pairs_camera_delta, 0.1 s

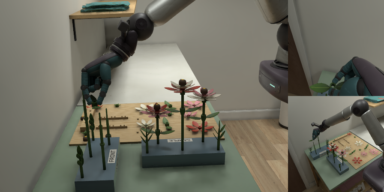R -130 10 851, -2 98 -18, -99 0 12, 3, tips 15 35 125, 16 60 126, 6 44 65, -10 42 58, -22 41 52. Base. Camera 532, -4 -94 -33

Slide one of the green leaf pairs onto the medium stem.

position x=+4 y=+3 z=-2 rotation rx=+0.1 ry=+0.5 rz=+0.1 grip=-3 thumb thumb_x=+1 thumb_y=+8 thumb_z=-2 index index_x=+1 index_y=-7 index_z=-2 middle middle_x=+0 middle_y=+0 middle_z=+0 ring ring_x=+0 ring_y=-1 ring_z=+0 little little_x=+1 little_y=-1 little_z=+1
